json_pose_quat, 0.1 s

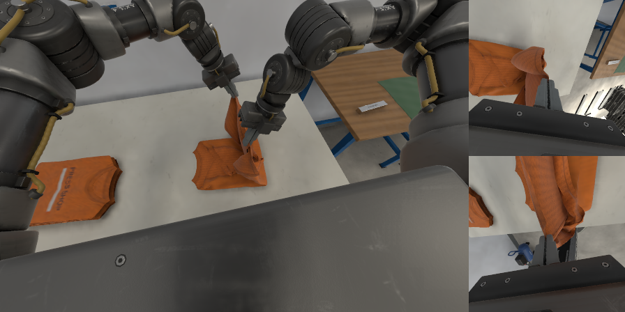R 370 -109 313, -11 36 -93, -6 -93 -35, 2. L 581 -113 312, -3 -45 -89, -6 -89 45, 2. Base. Head -12 62. Camera 113 -14 730, 46 -10 -88, -21 -98 0
{"right": {"position": [0.370, -0.109, 0.313], "rotation": [0.180, -0.982, 0.019, 0.060], "gripper": 0.002}, "left": {"position": [0.581, -0.113, 0.312], "rotation": [0.230, 0.973, -0.033, -0.007], "gripper": 0.002}, "base": [0.000, 0.000, 0.000], "head": [-0.209, 1.082]}

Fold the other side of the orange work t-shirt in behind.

{"right": {"position": [0.369, -0.129, 0.325], "rotation": [0.194, -0.979, 0.015, 0.067]}, "left": {"position": [0.580, -0.132, 0.324], "rotation": [0.243, 0.969, -0.034, -0.005], "gripper": 0.001}}
